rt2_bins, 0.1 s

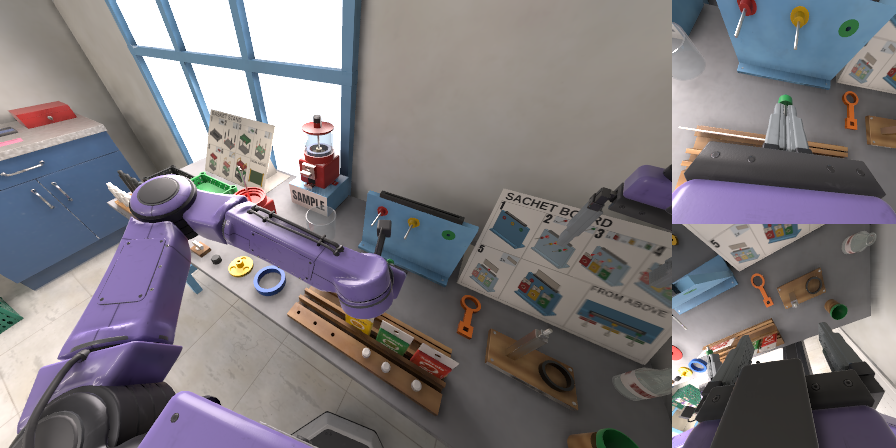R 451 -300 345, 0 0 -100, -46 -89 1, 94. L 452 6 177, 70 -17 -70, -24 -97 -1, 5. Base. Camera 129 25 607, 69 22 -69, 30 -95 0

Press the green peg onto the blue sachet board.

0 128 128 128 128 128 128 0 142 110 125 122 106 129 255 128 128 128
